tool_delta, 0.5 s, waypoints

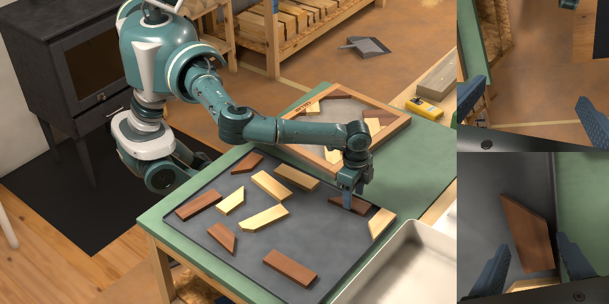R 242 1087 1131, 0 100 0, 61 0 79, 56. L 53 825 1820, 0 100 0, -48 0 88, 110. Base. Camera 1125, -5 62 78, 100 9 0

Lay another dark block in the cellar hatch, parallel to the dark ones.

R500500510500500500483 L500500500 B500500500
